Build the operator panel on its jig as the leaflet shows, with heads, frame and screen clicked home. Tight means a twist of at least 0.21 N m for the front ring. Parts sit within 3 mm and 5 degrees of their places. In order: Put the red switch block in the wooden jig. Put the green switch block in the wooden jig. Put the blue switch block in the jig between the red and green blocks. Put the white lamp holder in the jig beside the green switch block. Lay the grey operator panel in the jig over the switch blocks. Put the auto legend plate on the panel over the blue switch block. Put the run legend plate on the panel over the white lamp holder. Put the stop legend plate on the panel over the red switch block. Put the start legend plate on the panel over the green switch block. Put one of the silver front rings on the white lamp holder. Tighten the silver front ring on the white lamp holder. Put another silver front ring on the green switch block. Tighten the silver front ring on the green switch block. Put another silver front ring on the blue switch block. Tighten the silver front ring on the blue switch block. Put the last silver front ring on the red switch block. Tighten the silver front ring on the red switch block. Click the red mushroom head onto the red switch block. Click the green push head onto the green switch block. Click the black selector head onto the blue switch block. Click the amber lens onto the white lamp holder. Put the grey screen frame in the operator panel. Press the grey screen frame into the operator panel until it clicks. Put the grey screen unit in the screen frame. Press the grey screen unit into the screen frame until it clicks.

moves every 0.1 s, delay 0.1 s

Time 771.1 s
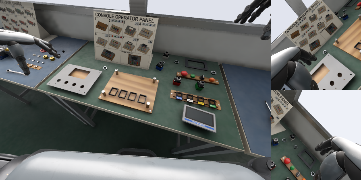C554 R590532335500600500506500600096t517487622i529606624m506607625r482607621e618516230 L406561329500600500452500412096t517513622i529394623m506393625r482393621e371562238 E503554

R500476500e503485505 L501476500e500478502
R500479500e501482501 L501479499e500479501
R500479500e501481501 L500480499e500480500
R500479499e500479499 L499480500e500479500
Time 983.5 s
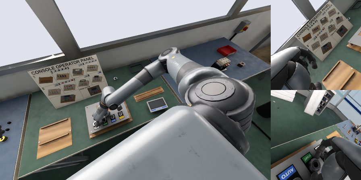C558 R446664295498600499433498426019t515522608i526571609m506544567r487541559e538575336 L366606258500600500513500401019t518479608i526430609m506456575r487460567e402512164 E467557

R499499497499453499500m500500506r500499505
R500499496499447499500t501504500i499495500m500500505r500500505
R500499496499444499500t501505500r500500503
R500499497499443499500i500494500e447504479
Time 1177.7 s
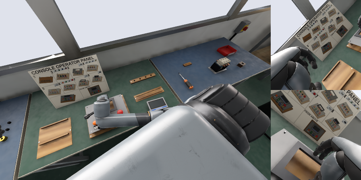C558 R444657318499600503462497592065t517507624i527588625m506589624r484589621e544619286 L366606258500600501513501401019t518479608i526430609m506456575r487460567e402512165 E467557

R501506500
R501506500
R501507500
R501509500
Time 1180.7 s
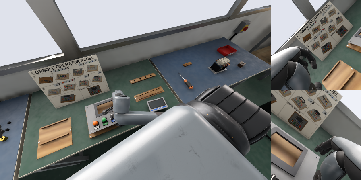C558 R469647320499600503464497593096t517488622i529603624m506606624r482605621e567615283 L366606258500600501513501401019t518479608i526430609m506456575r487460567e402512164 E467557

R564503505500502499500e560465482
R563503505500502499500e556458482
R563504505500502500500e552451481
R563504505500502500500e547445480
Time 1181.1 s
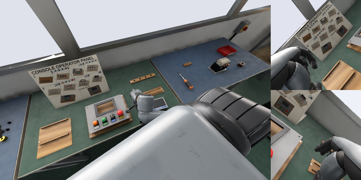C558 R500649323499600502467497594096t517488622i529603624m506607624r482607621e593600275 L366606258500600501513501401019t518479608i526430609m506456575r487460567e402512165 E467557

R563504504500502499500
R561506504500502499500
R555510504
R547513503500502500500
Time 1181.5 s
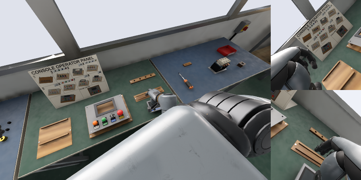C558 R527651325499600502470498595096t517488622i529604624m506607624r482607621e611576266 L366606258500600501513501401019t518479608i526430609m506456575r487460567e402512165 E467557

R532514502e504485485
R518514501501501499500e500498491
R508509501e499502496
hold
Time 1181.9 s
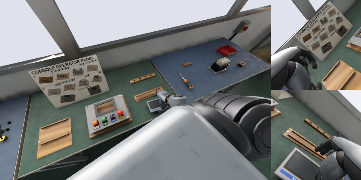C558 R538656325499600502471497596096t517488622i529604624m506607624r482607621e614567259 L366606258500600501513501401019t518479608i526430609m506456575r487460567e402512165 E467557

hold
hold
R498508501
R497516502
R497520502499500500500
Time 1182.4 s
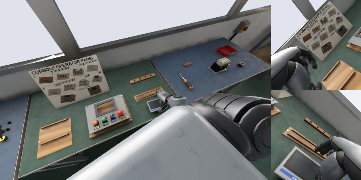C558 R539659326500600503471497596096t517488622i529604624m506607624r482607621e613569259 L366606258500600501513501401019t518479608i526430609m506456575r487460567e402512165 E467557

R498521501
R499517500
R500511499
R500505500
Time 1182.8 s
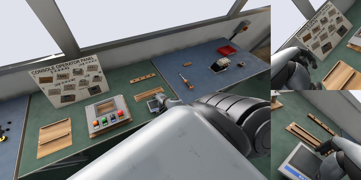C558 R538667326500600502471498596096t517488622i529604624m506607624r482607621e611576258 L366606258500600500513501401019t518479608i526430609m506456575r487460567e402512164 E467557

hold
hold
Rt500502500i500498500m500496500r500497500
Rt500504501i500496500m500494500r500495500
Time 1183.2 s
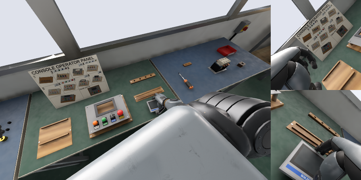C558 R538668326499600502471498596096t517488622i529603624m506607624r482607621e610577258 L366606258500600501513501401019t518479608i526430609m506456575r487460567e402512165 E467557

Rt500503501i500497500m500494500
R501501499t500507501i500504499m500494500r500496500
R501501499t500504501m500494500r500495500
Rm500494501
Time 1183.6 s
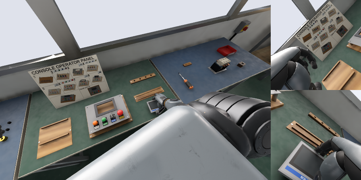C558 R538669326500600502471498596091t517492623i528600625m506599624r483601621e611577258 L366606258500600501513501401019t518479608i526430609m506456575r487460567e402512165 E467557

Rt500503501i500501500m500499501r500495500
Rt500509501i500496501m500498500
Rt500515502i500493502m500497500r500499500
Rt500517502i500493502m500496500r500498500
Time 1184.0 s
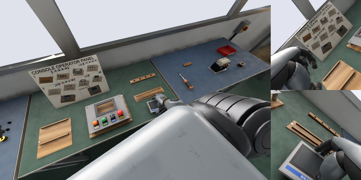C558 R538669326500600502471498596090t517493623i529601625m506597625r483597621e610577258 L366606258500600501513501401019t518479608i526430609m506456575r487460567e402512165 E467557

Rt499514502m500495500
Rm500494500
hold
Rt500514502r500497501
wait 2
R500494500
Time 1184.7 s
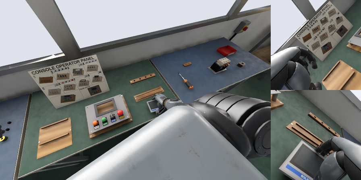C558 R538669326499600502471498596087t517495624i528599626m506597624r483598621e610577258 L366606258500600501513501401019t518479608i526430609m506456575r487460567e402512165 E467557

R500485501e505489505
R497473502e508481509
R493463503500499500500e508477512
R485460508e506481519
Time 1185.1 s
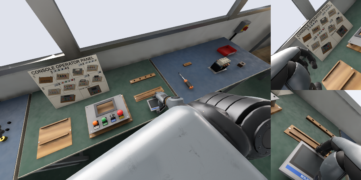C558 R537662326499600502471498596087t517495624i528599626m506597624r483598621e612572259 L366605258500600500513500401019t518479608i526430609m506456575r487460567e402512164 E467557

R475463512500499500500e502492527
R463474518e494512537
R453485520500498499500e484531543
R445491516e474544542
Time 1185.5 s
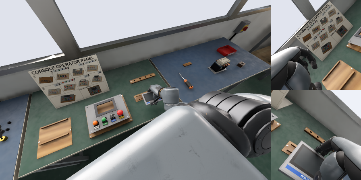C558 R525647332500600502470498595087t517495624i528599626m506597624r483598621e613570271 L366606258500600501513501401019t518479608i526430609m506456575r487460567e402512165 E467557

R439494507500499500500e464552536
R435495497500498500500e457554529
R435494490e451550525
R436494486501498501500e447543521
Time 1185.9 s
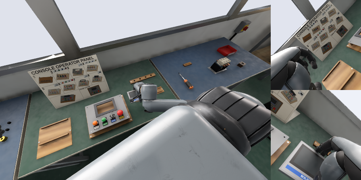C558 R498645334501600501467499594087t517495624i528599626m506597624r483598621e598592286 L366606258500600500513500401019t518479608i526430609m506456575r487460567e402512164 E467557

R437495484500498501500e443538517
R438495483500498500500e440532514
R438495482500498500500e439525511
R439499482e439518508
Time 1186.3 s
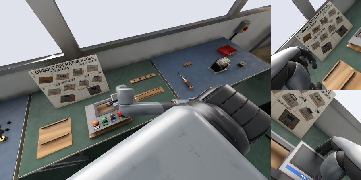C558 R471643327501600502465498594087t517495624i528599626m506597624r483598621e573609295 L366605258500600500513500401019t518479608i526430609m506456575r487460567e402512164 E467557

R442503482500499501500e443513505
R450509484500498501500e452508502
R461515488
R478518494
